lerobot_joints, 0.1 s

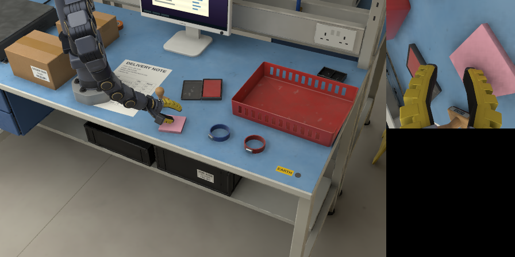R joints 77 20 11 32 -93 -13 -103, 224 -269 47, 76 10 -65, -64 -7 -76, 32. Camera 20 -1390 998, 17 72 -67, 96 -28 -5
{"j1.pos": 77.4, "j2.pos": 20.3, "j3.pos": 11.1, "j4.pos": 32.2, "j5.pos": -93.2, "j6.pos": -12.5, "j7.pos": -103.4, "grip.pos": 36}

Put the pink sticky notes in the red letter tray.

{"j1.pos": 76.1, "j2.pos": 21.3, "j3.pos": 11.5, "j4.pos": 31.6, "j5.pos": -92.4, "j6.pos": -12.7, "j7.pos": -104.5, "grip.pos": 19}
